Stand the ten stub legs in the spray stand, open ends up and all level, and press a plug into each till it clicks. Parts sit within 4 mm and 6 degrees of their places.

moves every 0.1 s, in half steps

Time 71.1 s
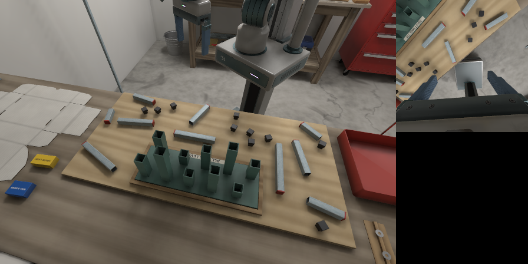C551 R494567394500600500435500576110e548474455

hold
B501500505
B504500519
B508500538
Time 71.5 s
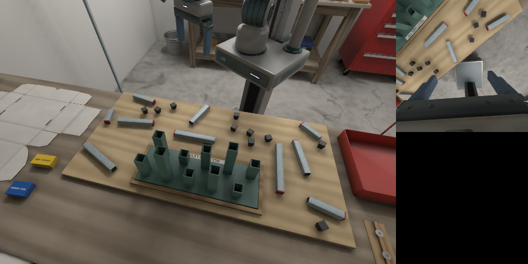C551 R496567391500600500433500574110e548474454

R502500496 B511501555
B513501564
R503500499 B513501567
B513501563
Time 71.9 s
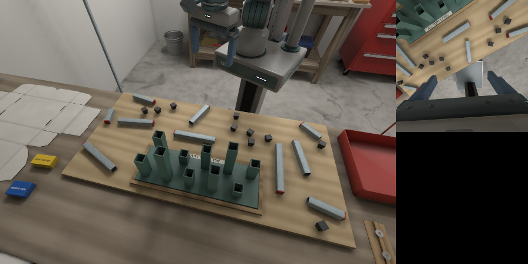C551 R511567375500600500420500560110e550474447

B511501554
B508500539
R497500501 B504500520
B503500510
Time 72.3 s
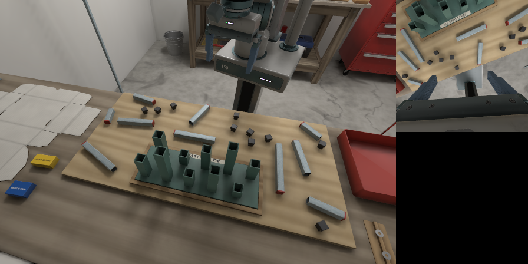C551 R520567367500600500415500552110e552474442

R497500503 B508500517
R500500500 B516501536
B523501554
B527502564
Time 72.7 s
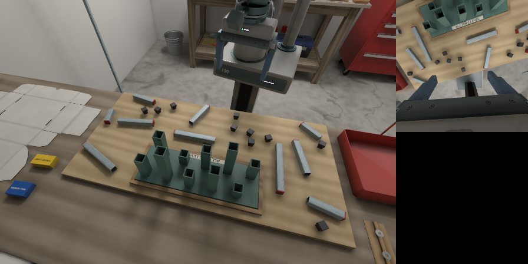C551 R529567356500600500409500542110e552474436

B529502566
B528502563
B524501552
B517501537
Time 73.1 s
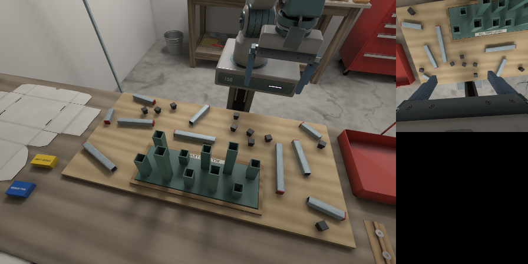C551 R546567342500600500403500526110e555474423

B509500520
hold
R497498501
R497500501
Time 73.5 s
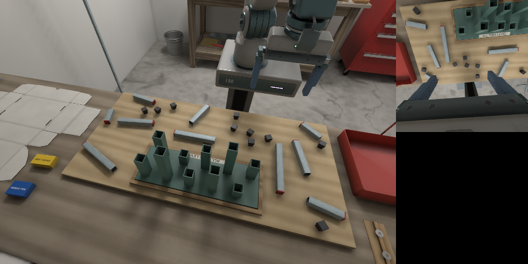C551 R548567340500600500403500524110e555474421

hold
hold
hold
R501494498501506498460
R501488492499516497460
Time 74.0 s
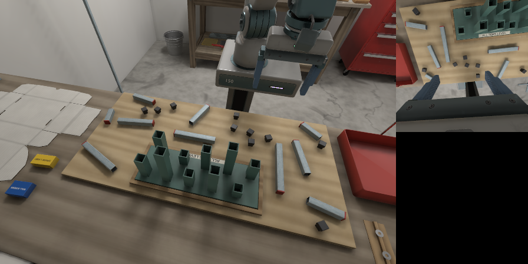C551 R548566340501600500404501527083e555474421

R503482482497538492460
R505484472497558488466
R506506466496572483500
R509534463496580483500
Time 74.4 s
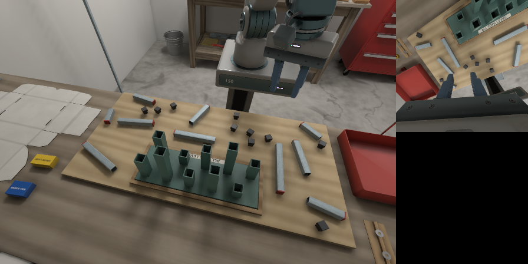C551 R549564335508600496420509559036e555475419

R510552465496584483500
R511560468494584482500
R512564472494584482500
R514562478494584482500
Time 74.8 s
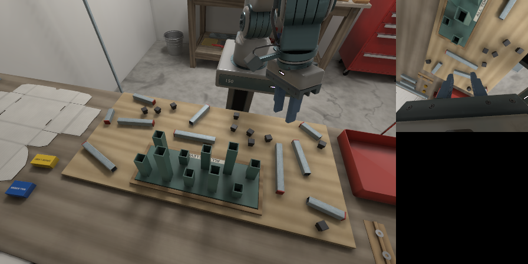C551 R552578328516598485477519596036e556477412

R516562483494584482500
R516562487494584482500
R516562494494584482500
R518562499494584482500
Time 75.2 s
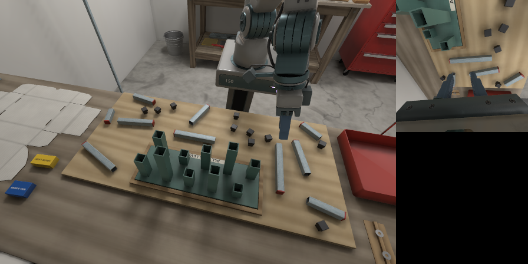C551 R555591325515595471539521590036e558478408

R522562505494582482500
R522564509494582482500
R522562514494584482500
R525562517494584482500
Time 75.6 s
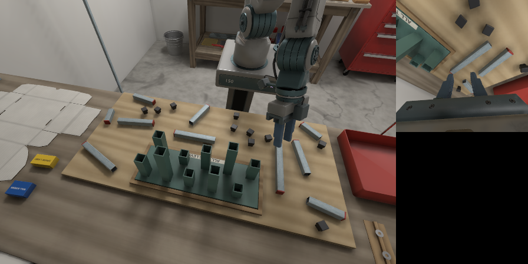C551 R560605328506592461586515549036e562480403

R527562522494582482500
R526564526494582482500
R524558525496578483500
R520550524495568485500
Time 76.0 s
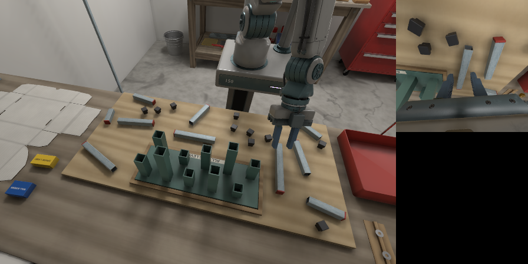C551 R565618333494591459600504494036e559484395

R517534516498546490500
R510518508499526493500
R505508504
hold
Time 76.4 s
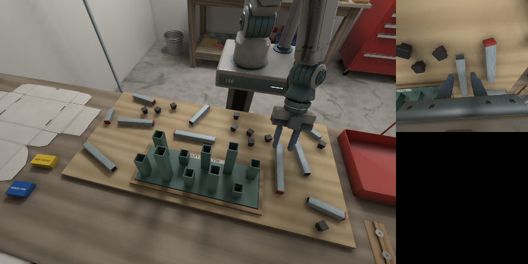C551 R567622335490591459597500477036e557487391

R500500500500500500500
hold
hold
R499526497
R498548495
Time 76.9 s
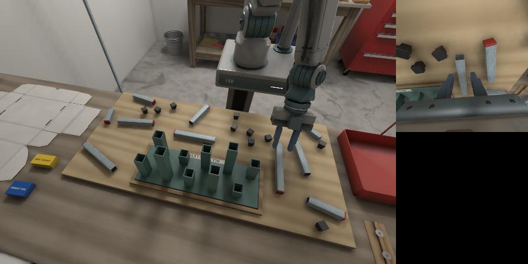C551 R567623335490591459597500477036e557489389

R498544495
R501520498497500501464
R501504503
hold
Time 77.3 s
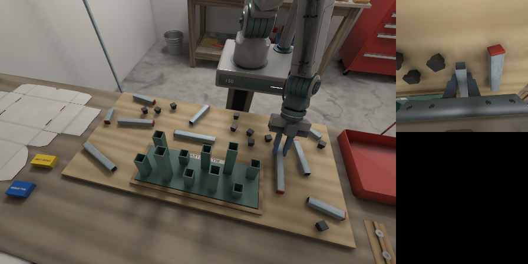C551 R567629334490590458597500476019e554493383

hold
hold
R496498498500496504500
R492490494502490510500
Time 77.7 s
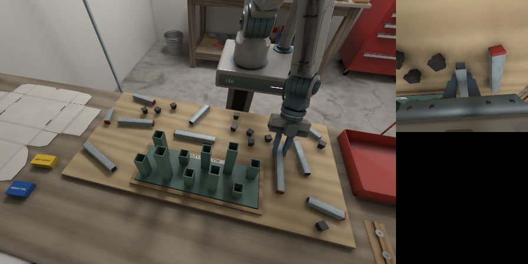C551 R566629334489590459598502478020e554493383

R482474486507474525500
R474456478510460539500
R471446475510454548500
R470444472510452550500e555484534
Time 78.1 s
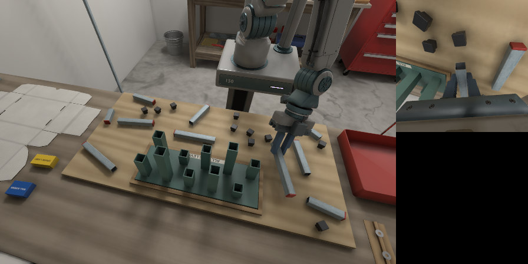C551 R561620330476588460595529507020e567489389

R464444472512448553500
R463440469513444556500
R460438470515442556500
R461438468515442556500
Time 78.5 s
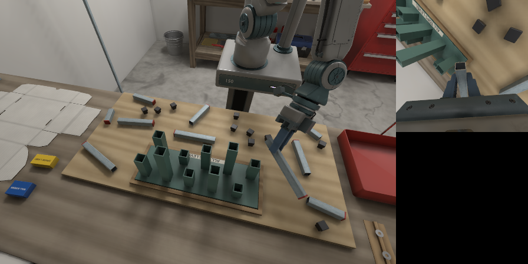C551 R553608323459579455566560545020e570486394

R463440469513442556500
R463438469513440557500
R463438469513440557500
R465438470513442556500
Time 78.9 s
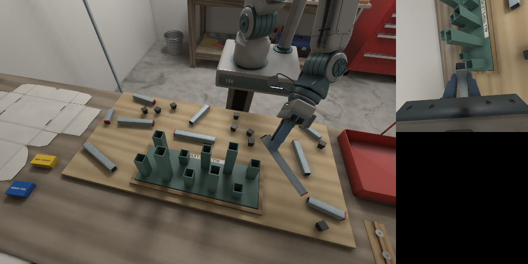C551 R545595316451566442513571569020e570484398

R466440468513442556500
R463440469513442557500
R463442469513444556500
R465448470513444556500
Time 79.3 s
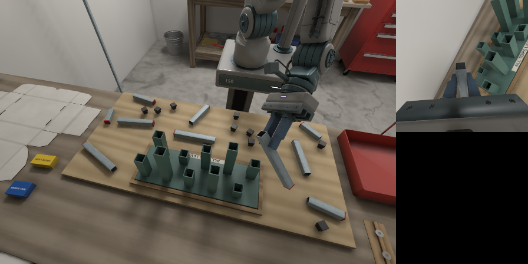C551 R539584311453554430462560571020e567481403

R465460470513442556500
R465476470513442556500
R463490469513442556500
R465498470514442554500
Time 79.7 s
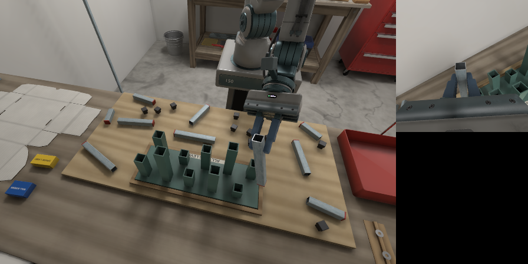C551 R530579303468544416414523545020e561481403

R471506475511450546500
R480514481509462536500
R490516487504478521500
R496514494502490510500
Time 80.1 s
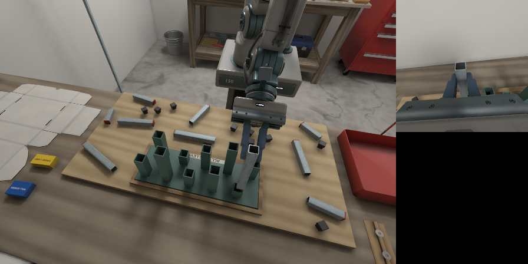C551 R527581299479542412403501524020e555483398

hold
hold
R497504501
R497510501
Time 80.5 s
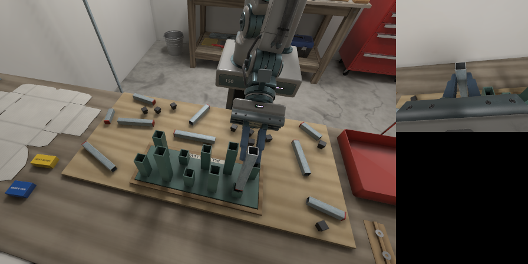C551 R526582299479542412403500523020e555484397

R498514499
R500516500
R500510500
hold
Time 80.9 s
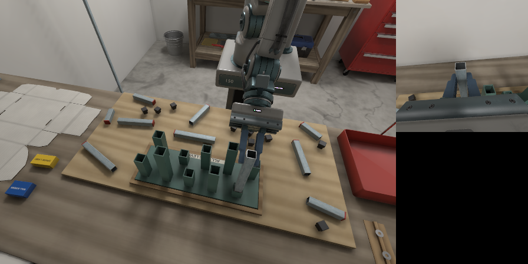C551 R526585299479542412403500523020e555485394

hold
R500514500
R500528500
R500530500
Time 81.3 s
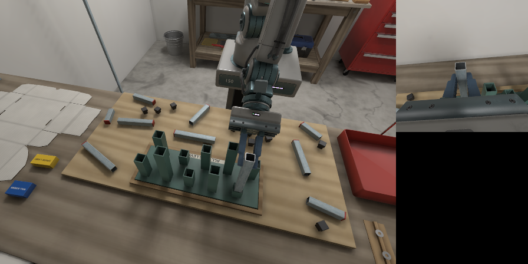C551 R526589299479542412403500523020e555487392

R500522500502502501516
R502512501
R502506501500500500500
hold
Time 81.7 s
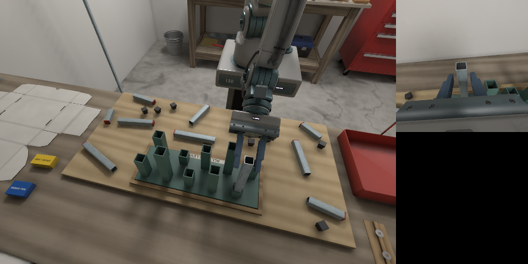C551 R526591299479543412403500524036e555489389

R498498504
R502492516
R509486530
R518484540506498500500
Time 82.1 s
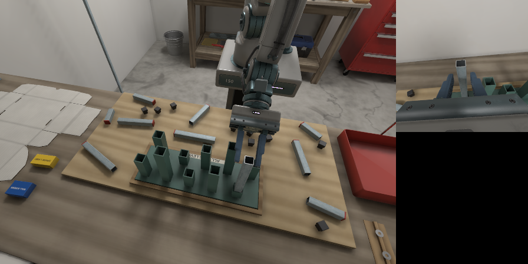C551 R528589304479543412403500524036e555487392

R529488545514496502500
R553504550533490505500
R577520554551484508500
R584528553555482508500
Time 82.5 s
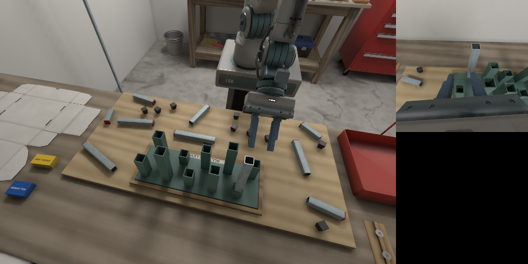C551 R540591314483564425401490514036e559480403

R579530549553482507500
R574534546551484508500
R576532545549484508500
R580534547552482506500
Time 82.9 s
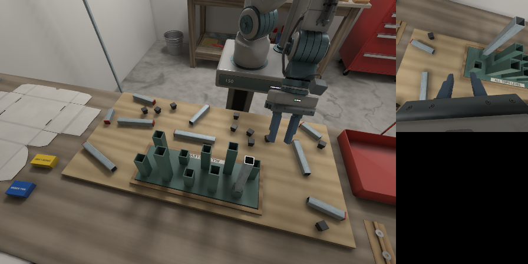C551 R556598324486586451402483497036e573480408

R579534549555482508500e572520493
R589540557563480509500e571530482
R602544567571478512500e572540467
R611548571575476512500e572554452
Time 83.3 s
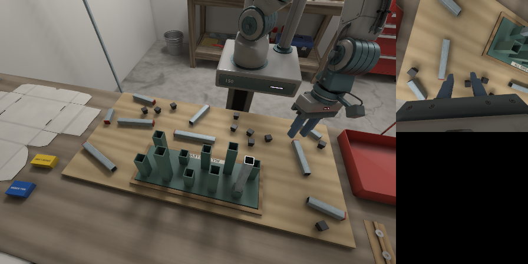C551 R575606337483598492405482473036e588486405

R611548573575476512500e572566441
R609548572576476510500e572580437
R606546568574478509500
R589546557562482509500
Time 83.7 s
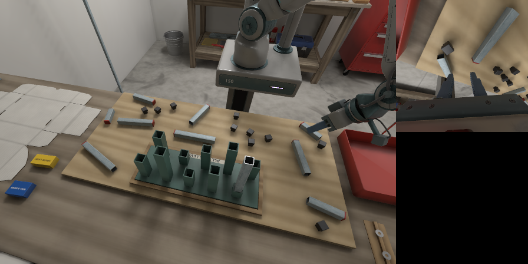C551 R597616352472588539413494451036e603501393

R565540542545486506500
R533528525525492502500
R511514509511498500500
R502506501
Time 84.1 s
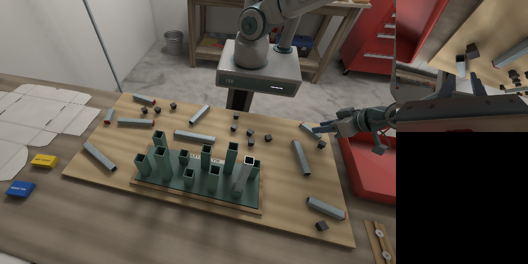C551 R604621356467580551416500446036e609512387

hold
hold
hold
R499524502500498500500
R499548502
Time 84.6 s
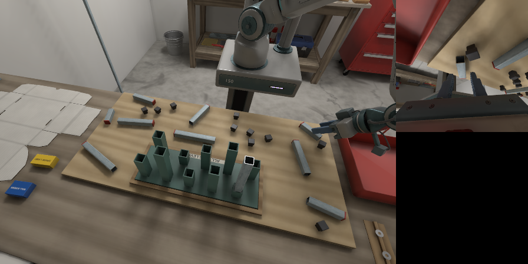C551 R604623356467580551416500446036e610513386

R500544500
R500522500500500500464
hold
hold
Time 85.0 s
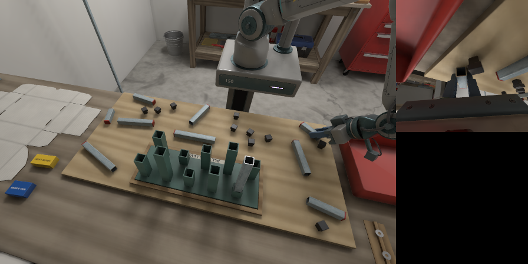C551 R604629356467580551416500445019e611517384

hold
hold
R500492500
R498478499
R498448499
